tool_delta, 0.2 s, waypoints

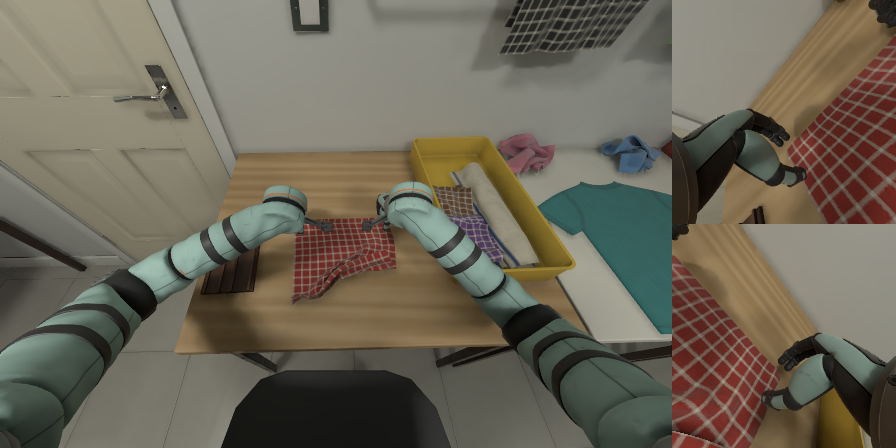R 123 509 387, 5 100 3, -7 -3 100, 42, tips 13 12 104, 18 66 105, 3 67 105. L -87 504 374, -3 100 3, 3 3 -100, 42, tips 12 -12 105, 18 -67 105, 3 -67 106. Base. Head 0 46. Camera 550, 0 81 59, 100 0 0

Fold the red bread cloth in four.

R500502502500500500500t500500500i500500500m500500500 L500492507501500500499t500500500i500500500m500500500 B500500500
